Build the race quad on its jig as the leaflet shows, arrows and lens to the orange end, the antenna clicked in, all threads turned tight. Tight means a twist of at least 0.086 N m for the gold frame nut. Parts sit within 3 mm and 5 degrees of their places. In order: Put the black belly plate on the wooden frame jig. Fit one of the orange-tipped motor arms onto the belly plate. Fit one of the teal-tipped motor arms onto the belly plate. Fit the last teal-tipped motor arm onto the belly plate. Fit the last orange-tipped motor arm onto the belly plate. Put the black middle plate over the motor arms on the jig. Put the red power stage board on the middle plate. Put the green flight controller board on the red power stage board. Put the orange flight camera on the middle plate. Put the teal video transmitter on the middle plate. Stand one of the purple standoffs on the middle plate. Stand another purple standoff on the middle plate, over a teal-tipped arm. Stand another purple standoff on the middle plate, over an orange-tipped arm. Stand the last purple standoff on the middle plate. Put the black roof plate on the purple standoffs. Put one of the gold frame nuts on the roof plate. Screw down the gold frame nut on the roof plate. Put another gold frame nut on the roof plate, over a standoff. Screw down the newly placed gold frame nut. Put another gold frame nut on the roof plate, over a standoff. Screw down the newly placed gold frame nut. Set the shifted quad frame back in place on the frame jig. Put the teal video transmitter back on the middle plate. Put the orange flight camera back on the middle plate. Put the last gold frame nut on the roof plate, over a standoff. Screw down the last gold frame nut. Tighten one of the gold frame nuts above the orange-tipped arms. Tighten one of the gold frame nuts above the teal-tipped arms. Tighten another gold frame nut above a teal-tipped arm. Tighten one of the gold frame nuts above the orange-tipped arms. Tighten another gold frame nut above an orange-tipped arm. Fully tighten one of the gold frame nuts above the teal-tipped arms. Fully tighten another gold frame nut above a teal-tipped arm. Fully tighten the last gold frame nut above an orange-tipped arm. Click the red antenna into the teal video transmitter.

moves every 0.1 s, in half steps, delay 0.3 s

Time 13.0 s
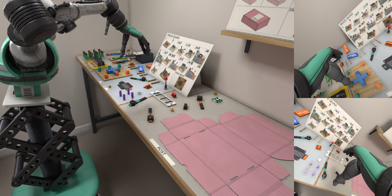C527 R486556476499600499590501544096t515488623i521606624m504606625r487607622l472604602e429510387 L451548574500600500410500456096t515512623i521394624m504394625r487393622l472396602e365539605

hold
R498492499 L498492499
R498478499e491474500 L496476498e511504494
R498460499501500498500e486452502 L496458498501500498500e518502488
R496446498e486442502 L496448498e518492484
R496450498e489444504 L498452499e515484485
R500456500e491446505 L500456500e511478485
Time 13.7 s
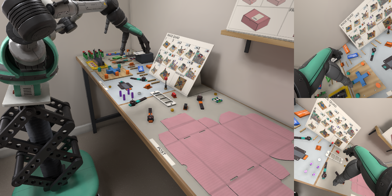C527 R486553476500600500590501544096t515488623i521606624m504606625r487607622l472604602e428508387 L451545574500600500410500456096t515512623i521394624m504394625r487393622l472396602e367539605

R502462501e494450504 L502464501e507478488
R502464501e494452504 L504466502e506480487
R502466501e496452505 L502466501e509484484
R502474501e498454504 L502474501e506488485
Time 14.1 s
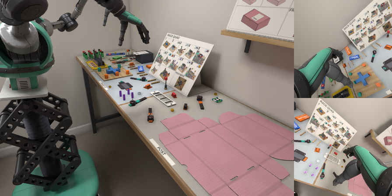C527 R486542475500600500590500544096t515488623i521606624m504606625r487607622l472604602e425496388 L450534574501600500410501456096t515512623i521394624m504394625r487393622l472396602e370536601

R502488501499500502500e500470504 L502490501499500502500e507502488
R500500500 Le508510492
hold
R502498501
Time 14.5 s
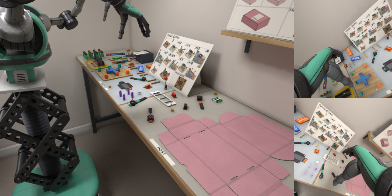C527 R486536476500600500590500544096t515488623i521606624m504606625r487607622l472604602e424485389 L451528574500600500410500456096t515512623i521394624m504394625r487393622l472396602e371532598

hold
E500501
E503510
E507524
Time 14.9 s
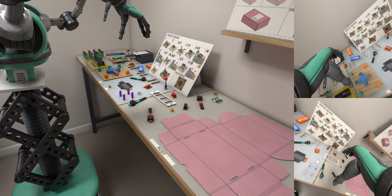C527 R486537476499600499590501544096t515488623i521606624m504606625r487607622l472604602e425484389 L451529574500600500410500456096t515512623i521394624m504394625r487393622l472396602e372533597

E509531
E507525
hold
hold
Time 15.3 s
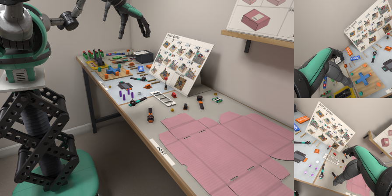C527 R486536476499600499590501544096t515488623i521606624m504606625r487607622l472604602e425484389 L451528574500600500410500456096t515512623i521394624m504394625r487393622l472396602e372533597

hold
hold
hold
hold
hold
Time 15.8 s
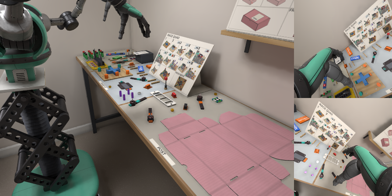C527 R486536476499600499590501544096t515488623i521606624m504606625r487607622l472604602e425484389 L451528574500600500410500456096t515512623i521394624m504394625r487393622l472396602e372533597

Lr500502501
Li501500500m501500500r500525500l501510505
Li502500500m502500500r501555484l504540505
Li502500500r502558458l507562483
Lr502536447l506550456
Ll503522457
Ll500501475
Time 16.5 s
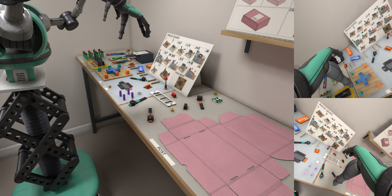C527 R486536476499600499590501544096t515488623i521606624m504606625r487607622l472604602e425484389 L451528574500600500410500456096t515512623i522395624m505394625r488438613l475425609e372533597

Lr500500496l500500494
R498500499 L499500502l501500498
R498506495500496500500 L498506508502498501500l501500498
R498514486500490500500 L496514518504496502500e479492512
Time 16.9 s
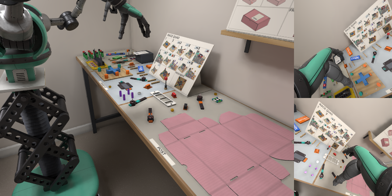C527 R486536476499600499590501544096t515488623i521606624m504606625r487607622l472604602e425484389 L451528574500600500410500456096t515512623i523394624m506394625r490460567l478461562e372533597

R496528471501480498500 L493524532505492503500e461482521
R493542459501472498500 L487534549509486504500e454482522
R489558446500462500500 L483548567513482506500e456498518
R487566436498456499500 L482556578514480509500e459510516
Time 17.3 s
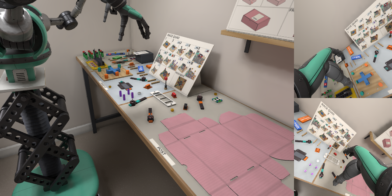C527 R486538474499600499587501549096t515488623i521606624m504606625r487607622l472604602e425486387 L450531577499600502411500454096t515512623i523394624m506394625r490460566l479461560e371533599

R488564443500458500500 L485554573512480508500e468512511
R490554457499464502500e503680484 L487544563510484507500
R491548460497466501500e496656505 L489540559510486507500
R489556450498462499500e478636514 L486550571511482510500
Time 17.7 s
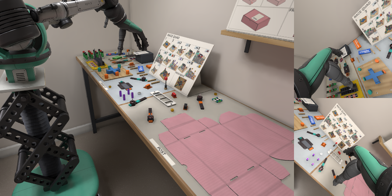C527 R483551462500600500570500571096t515488623i521606624m504606625r487607622l472604602e423510374 L446541592493599510418500442096t515512623i523394624m506394625r490460566l479461560e361532603

R487566436498458499500e459614511 L481560584513478511500
R487566436497458501500 L479570594514476513500
R490554446499464502500 L480570597514474513500
R493536463499474502500 L482570598514474513500
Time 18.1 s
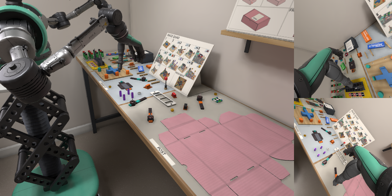C527 R481562453501600501548499588096t515488623i521606624m504606625r487607622l472604602e422545373 L443551607485598516426499432096t515512623i523394624m506394625r490460566l479461560e356533604

R495524478497484501500 L482572598513476515500
R497512488 L482572598512476517500
R500504496500498500500 L482570598513474515500
R501498498500500500500 L482568596511476514500
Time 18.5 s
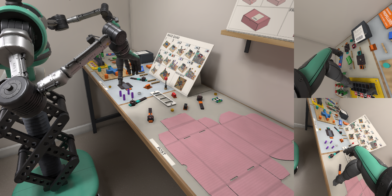C527 R479572443500600501526499597096t515488623i521606624m504606625r487607622l472604602e414559375 L438567628471594521440499420096t515512623i523394624m506394625r490460566l479461560e354537604

L482566591508478515500
L486558580507480512500
L489548564508484511500
L493532546505490507500
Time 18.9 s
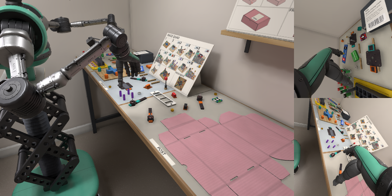C527 R479573442500600500524500597096t515488623i521606624m504606625r487607622l472604602e414560375 L433581649456587521456499410096t515512623i523394624m506394625r490460566l479461560e358541602

L498518528503494504500
L500508513502496501500
L500502504502498501500
hold
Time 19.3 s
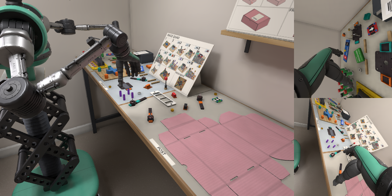C527 R479573442500600500524500597096t515488623i521606624m504606625r487607622l472604602e414559375 L430591662447583519466500406096t515512623i523394624m506394625r490460566l479461560e367543598

hold
hold
B502500500
B507500501
B514500503
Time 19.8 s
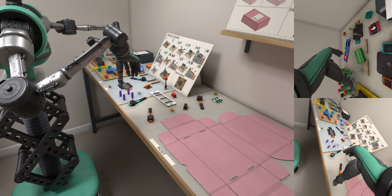C527 R479573442500600500524500597096t515488623i521606624m504606625r487607622l472604602e414559375 L430591663447582519467500405096t515512623i523394624m506394625r490460566l479461560e369543597

B521501505
B526501505
B531501506
B535501507
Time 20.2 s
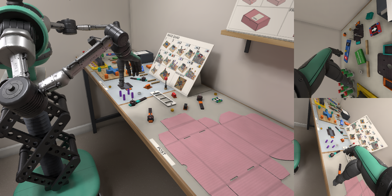C527 R481573443501600500524499597096t515488623i521606624m504606625r487607622l472604602e417559376 L431591664447583519468501405096t515512623i523394624m506394625r490460566l479461560e371543599

R500500500 B538501508
B539501508
B540501508
B540501508
